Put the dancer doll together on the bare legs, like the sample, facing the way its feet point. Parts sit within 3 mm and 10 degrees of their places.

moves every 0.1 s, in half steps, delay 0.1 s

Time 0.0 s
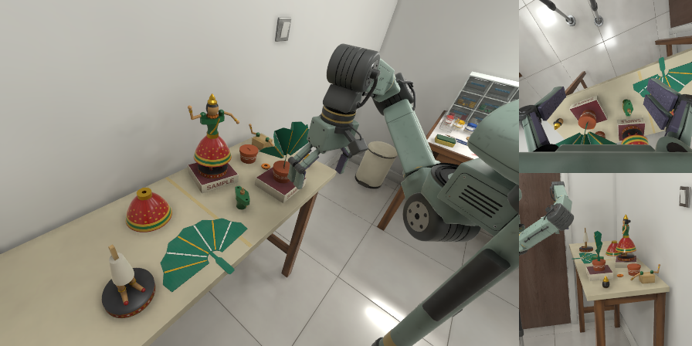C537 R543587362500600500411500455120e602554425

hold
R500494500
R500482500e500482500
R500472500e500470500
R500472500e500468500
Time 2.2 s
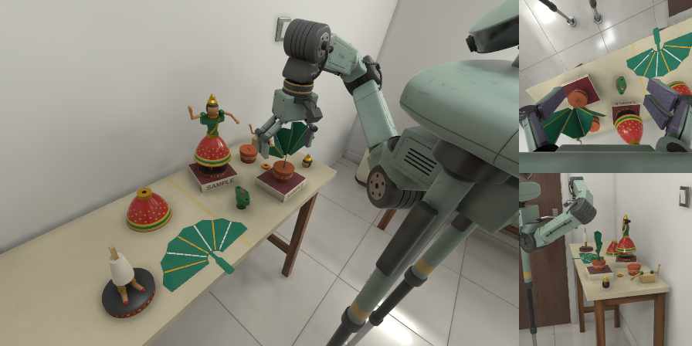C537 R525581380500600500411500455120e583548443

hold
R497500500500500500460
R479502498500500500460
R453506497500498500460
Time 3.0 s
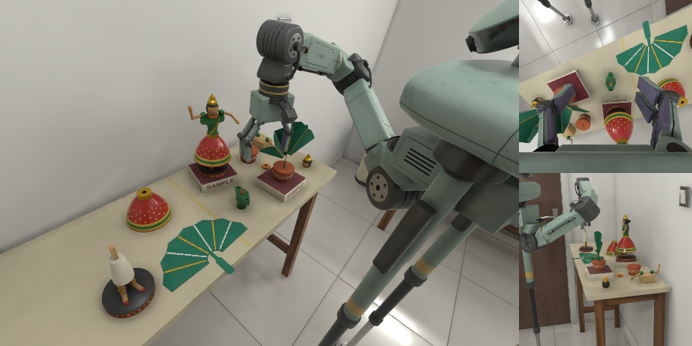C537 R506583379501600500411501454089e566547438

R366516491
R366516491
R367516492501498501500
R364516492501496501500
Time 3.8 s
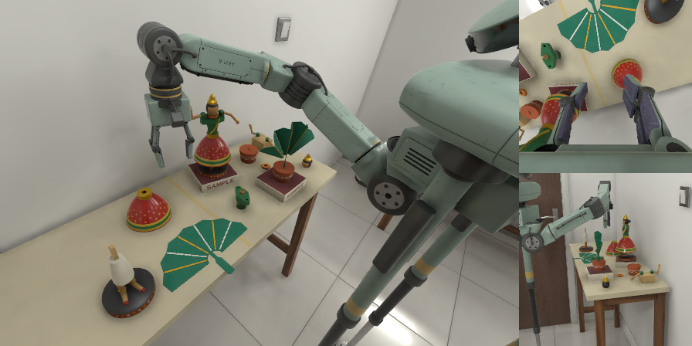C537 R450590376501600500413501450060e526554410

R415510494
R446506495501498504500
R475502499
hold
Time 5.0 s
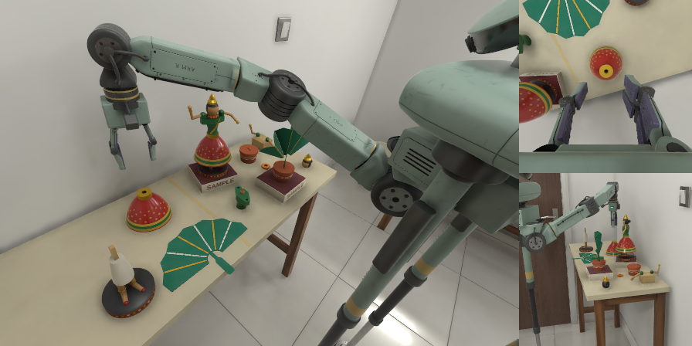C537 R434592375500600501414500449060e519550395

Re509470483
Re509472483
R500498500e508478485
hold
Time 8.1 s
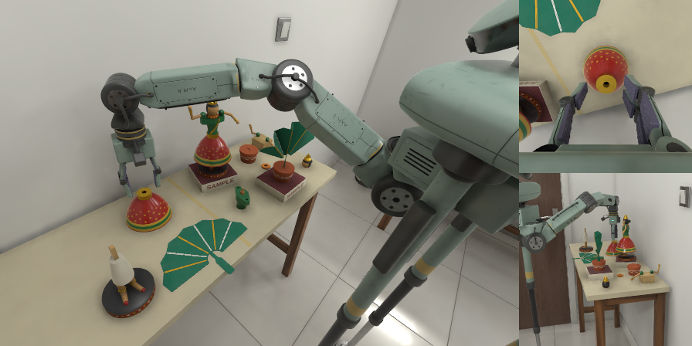C537 R433614375500600500414500449060e522546394

R499516501500500500488
R497528500e494518511
R497530500e492524515
R499520501e495518513
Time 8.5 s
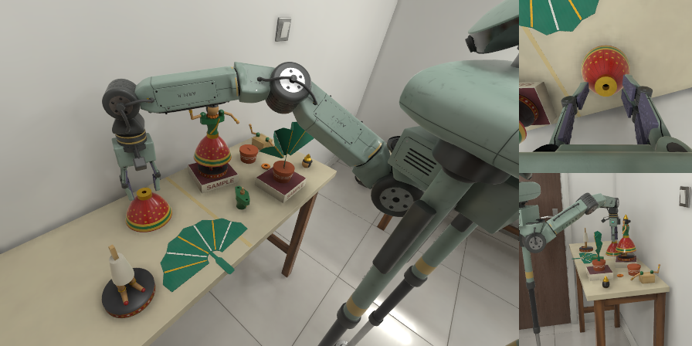C537 R433619375500600500414500449048e521550396

R500510500
hold
hold
R500500500500500500482
hold
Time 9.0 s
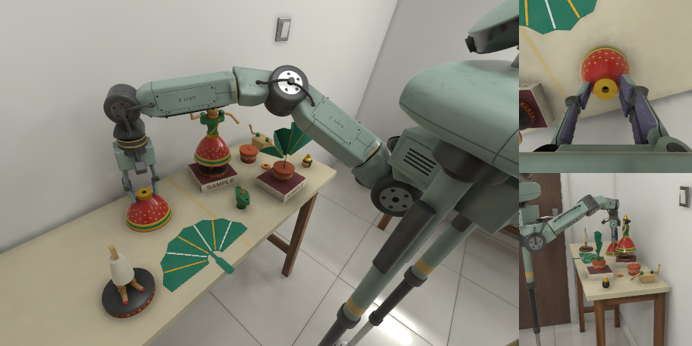C537 R433620375500600500414500449048e520551397

hold
hold
hold
hold
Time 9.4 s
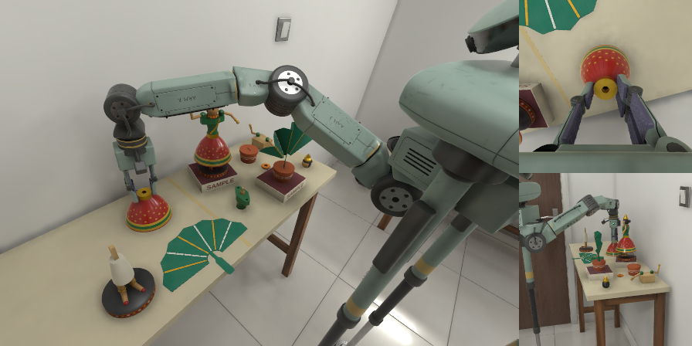C537 R433620375500600500414500449036e520551397

R500500500500500500493
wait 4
R501480499e498502504
R503458494499494499500e501504507
R508432482500480500500e501500504
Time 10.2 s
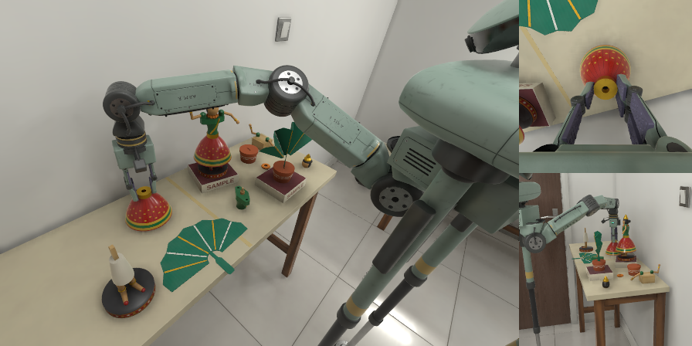C537 R433616374500600500415500448036e521551398

R514414465500462500500e501500501
R522400444500442500500e496502496
R527396435500430500500e492500486
R528398430501426499500
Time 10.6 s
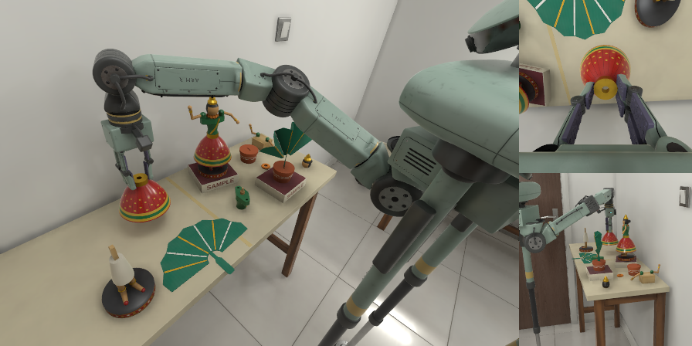C537 R437596364499600500441499419036e520551397

R528402430501428499500
R525412433500432500500
R523428443500442500500
R516460461500458500500
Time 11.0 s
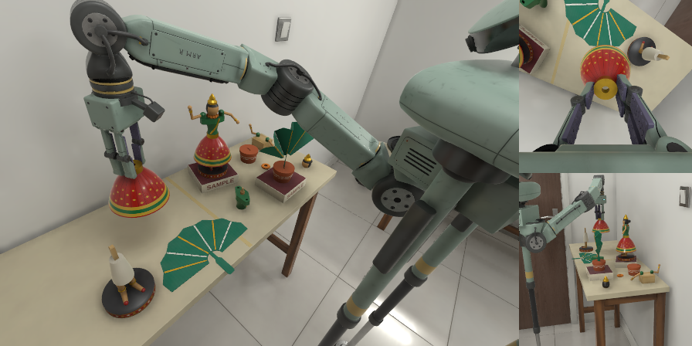C537 R443577350500600500487500401036e520545387

R511488476500474500500
R503500489499488499500
hold
R500502500
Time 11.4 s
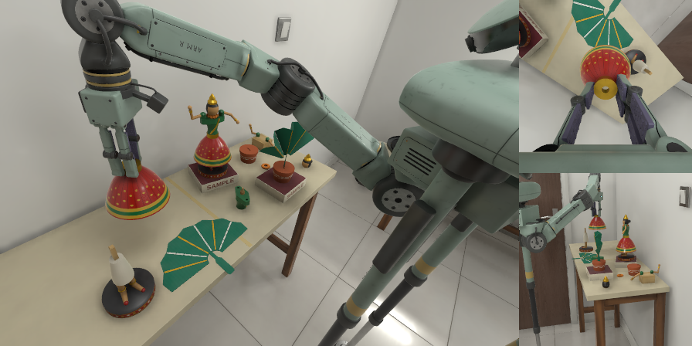C537 R444575347500600500499500400036e520544386

hold
hold
hold
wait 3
R499498479
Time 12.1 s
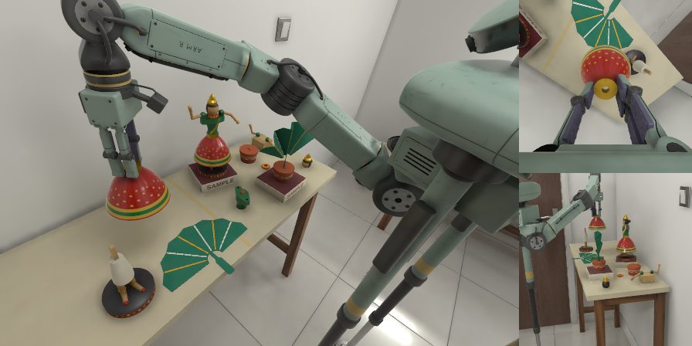C537 R444575347500600500499500400036e520544386

R499498455
R497500429
R496502414
R497508405
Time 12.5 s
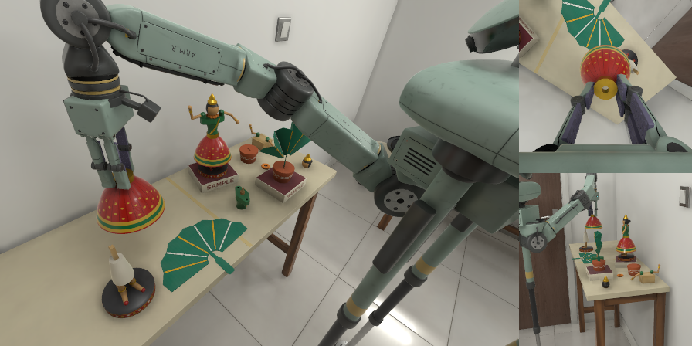C537 R444576333500600500498500400036e517546376

R496520411
R497544429
R499568452
R499576479
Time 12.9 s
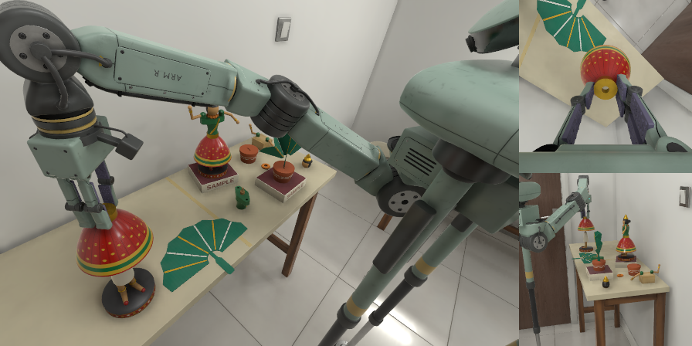C537 R443584318500600500499500400036e514550367

R500572494
R500550500
R500526500
R500512500
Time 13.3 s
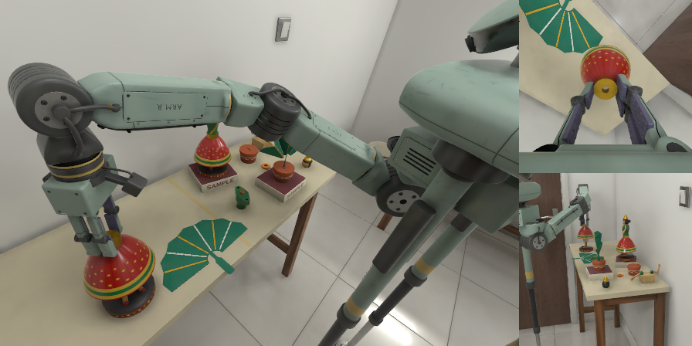C537 R443596317500600500498500400036e512554372

R500510500
R500512500
R500512500e501498501
R500508500
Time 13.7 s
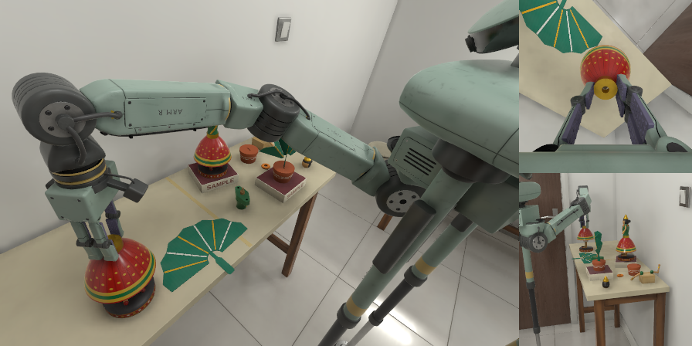C537 R443598317500600500498500400036e512555373

hold
hold
R500510500
R500522500
R499530501
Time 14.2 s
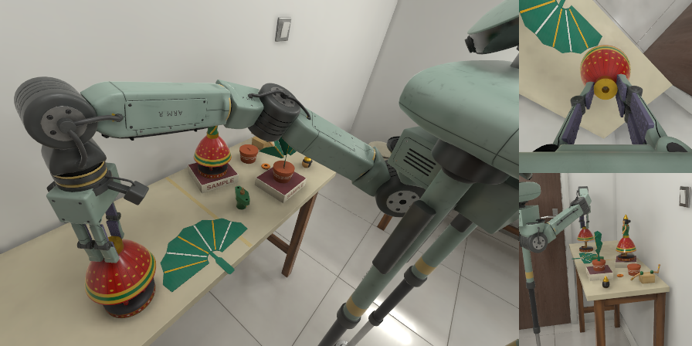C537 R443600317500600500498500400036e512555373

R499528501
R500522500
R500512500
R500506500
